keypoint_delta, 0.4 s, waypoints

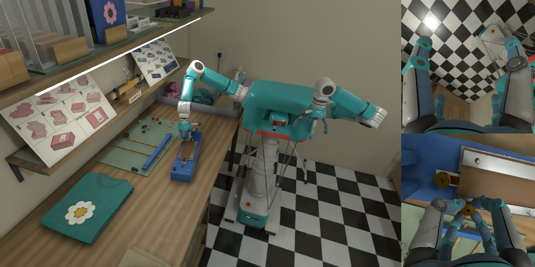R -64 853 1134, 0 100 -1, -69 -1 -73, 17, tips 0 -15 123, 15 0 122, 0 15 122, -15 0 123. L 542 609 917, 0 100 -1, -95 0 31, 126, tips 0 73 123, 73 0 123, 0 -73 123, -73 0 123. Base. Camera 1773, 2 58 81, 100 -4 0

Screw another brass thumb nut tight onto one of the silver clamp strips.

R500508500489501489510501511t500511494i484500491m500485493r516500492 L500500500500500500500500500 B500500500
